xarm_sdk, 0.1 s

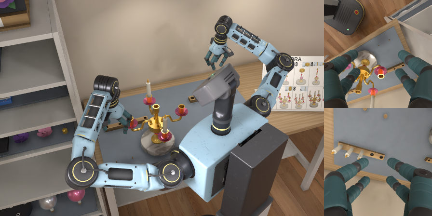R 434 -401 330, 12 0 -99, 9 100 1, 30, tips 19 -23 131, 19 23 131, -19 23 131, -19 -23 131. L 383 220 359, 6 -9 -99, 81 58 0, 65, tips 18 40 131, 19 -41 131, -19 -40 131, -19 40 131. Base. Camera -432 656 1285, 57 -47 -68, -65 -76 -3
right.set_servo_cartesian([433.6, -400.7, 330.0, 179.5, 6.9, 175.1])
right.set_gripper_position(226)
right.move_thumb(18.6, -22.9, 131.3)
right.move_index(18.6, 23.0, 130.9)
right.move_middle(-18.6, 22.8, 131.2)
right.move_ring(-18.6, -22.6, 131.0)
left.set_servo_cartesian([382.9, 219.8, 359.5, -179.7, 6.1, 125.6])
left.set_gripper_position(493)
left.move_thumb(18.4, 40.5, 130.8)
left.move_index(18.6, -40.6, 131.1)
left.move_middle(-18.6, -40.5, 131.2)
left.move_ring(-18.6, 40.2, 131.1)
base.move(0.0, 0.0, 0.0)

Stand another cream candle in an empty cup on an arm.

right.set_servo_cartesian([448.7, -472.4, 292.7, 180.1, 7.1, 161.1])
right.set_gripper_position(230)
right.move_thumb(18.6, -22.8, 131.4)
right.move_index(18.6, 23.3, 130.6)
right.move_middle(-18.6, 22.5, 130.9)
right.move_ring(-18.6, -21.7, 130.4)
left.set_gripper_position(498)
left.move_thumb(18.8, 40.9, 130.7)
left.move_index(18.6, -41.4, 131.1)
left.move_middle(-18.6, -40.2, 131.2)
left.move_ring(-18.6, 39.9, 131.1)
base.move(-0.1, 0.2, 0.0)
